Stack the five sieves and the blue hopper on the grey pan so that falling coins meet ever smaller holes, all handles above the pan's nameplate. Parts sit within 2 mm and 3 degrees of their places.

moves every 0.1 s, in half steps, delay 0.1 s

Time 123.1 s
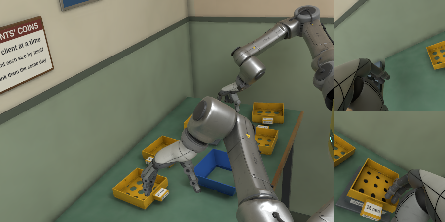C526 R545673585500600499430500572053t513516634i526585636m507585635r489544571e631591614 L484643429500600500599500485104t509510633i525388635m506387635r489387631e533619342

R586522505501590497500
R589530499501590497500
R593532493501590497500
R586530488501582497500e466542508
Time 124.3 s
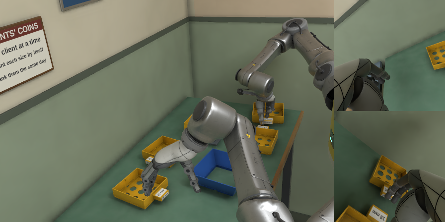C526 R580683583500600500545500589053t513516634i526585636m507585635r489544571e621603617 L484643429500600500599500485104t509510633i525388635m506387635r489387631e533619342

R502532499
R502544499
R504544498
R502536499
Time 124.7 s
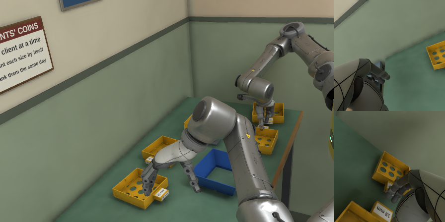C526 R580690583500600500545500589053t513516634i526585636m507585635r489544571e620607618 L484643429500600500599500485104t509510633i525388635m506387635r489387631e533619342

R502524499
R501512497
hold
hold
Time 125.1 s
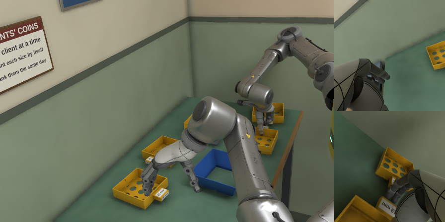C526 R580695583500600500545500589053t513516634i526585636m507585635r489544571e618611618 L484643429500600500599500485104t509510633i525388635m506387635r489387631e533619342

hold
Rt501504500i500496500m500496500
Rt501506500i500494500m500495500
Rm500495500
Rt501504500i500494500m500495500
Rt501503500i500494500m500495500
